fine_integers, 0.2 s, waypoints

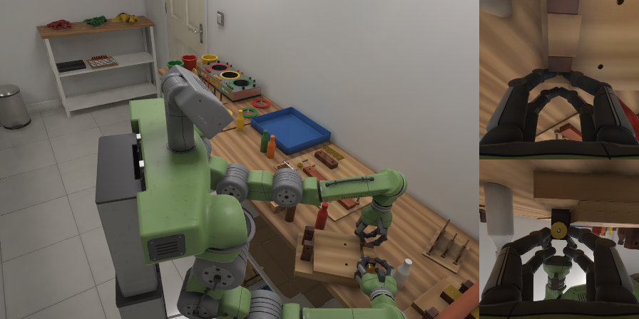R 576 -164 83, 47 81 -34, -88 48 -7, 23, tips 18 -20 146, 18 20 147, -18 14 146, -18 -14 146. L 633 -57 69, -1 1 -100, -89 46 1, 6, tips 18 11 144, 18 -11 145, -18 -4 146, -18 5 145. Base. Camera -41 -665 961, 25 76 -59, 96 -29 4
57572,-16422,8303,-10521,16671,6449,2317,1809,-1955,14615,1842,1962,14665,-1842,1393,14580,-1842,-1365,14595,63331,-5732,6879,16280,-26775,-178,617,1844,1108,14424,1842,-1109,14482,-1842,-388,14588,-1842,458,14548,0,0,0

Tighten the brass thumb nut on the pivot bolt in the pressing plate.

58076,-16632,8164,-8964,18142,9179,573,1809,-1390,14403,1842,769,14265,-1842,421,14243,-1842,-432,14255,63334,-5694,6948,16282,-26767,-174,0,1915,-2737,11366,1842,4099,9570,-1842,4806,8803,-1842,-4735,8961,-5,9,-2
